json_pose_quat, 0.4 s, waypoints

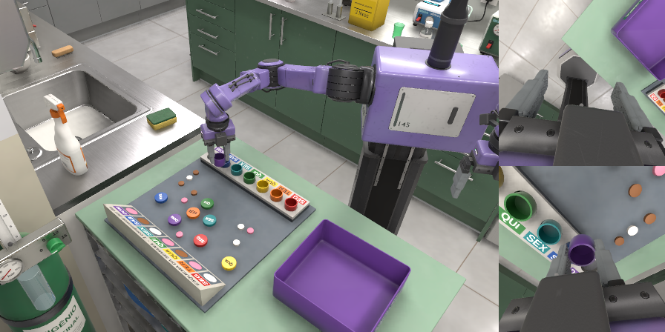R 224 -597 981, 0 0 -100, 46 -89 0, 37. L 487 44 1206, 0 0 -100, 0 -100 0, 94. Base. Camera 1192 -340 1845, -73 -12 -67, -17 98 1
{"right": {"position": [0.224, -0.597, 0.981], "rotation": [0.000, -0.971, -0.239, -0.002], "gripper": 0.037}, "left": {"position": [0.487, 0.044, 1.206], "rotation": [0.000, 1.000, 0.000, 0.000], "gripper": 0.094}, "base": [0.000, 0.000, 0.000]}

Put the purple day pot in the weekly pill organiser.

{"right": {"position": [0.162, -0.634, 0.972], "rotation": [0.000, -0.971, -0.239, 0.002], "gripper": 0.033}}
